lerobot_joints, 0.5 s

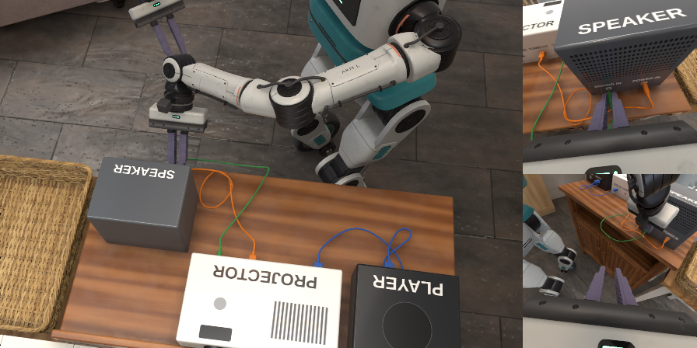R joints 53 54 -54 92 -69 75 -67, 471 -164 103, -4 72 -70, 100 5 0, 23. L joints 84 -2 -105 60 -123 94 121, 604 101 50, 37 52 -77, 82 -58 0, 11. Torso joints 347. Base. Camera 689 731 1258, -20 -40 -90, -89 46 -1
{"right_j1.pos": 52.9, "right_j2.pos": 54.1, "right_j3.pos": -53.8, "right_j4.pos": 91.9, "right_j5.pos": -69.1, "right_j6.pos": 74.7, "right_j7.pos": -66.9, "right_grip.pos": 18, "left_j1.pos": 83.6, "left_j2.pos": -2.0, "left_j3.pos": -105.3, "left_j4.pos": 59.7, "left_j5.pos": -122.9, "left_j6.pos": 93.8, "left_j7.pos": 121.1, "left_grip.pos": 8, "t1.pos": 346.8, "forward.pos": 0.0, "left.pos": 0.0, "turn_left.pos": 0.0}

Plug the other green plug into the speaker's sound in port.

{"right_j1.pos": 52.9, "right_j2.pos": 54.1, "right_j3.pos": -53.8, "right_j4.pos": 91.8, "right_j5.pos": -69.1, "right_j6.pos": 74.7, "right_j7.pos": -66.9, "right_grip.pos": 18, "left_j1.pos": 83.9, "left_j2.pos": -1.4, "left_j3.pos": -106.0, "left_j4.pos": 59.4, "left_j5.pos": -123.7, "left_j6.pos": 93.4, "left_j7.pos": 120.5, "left_grip.pos": 0, "t1.pos": 346.8, "forward.pos": 0.0, "left.pos": 0.0, "turn_left.pos": 0.0}
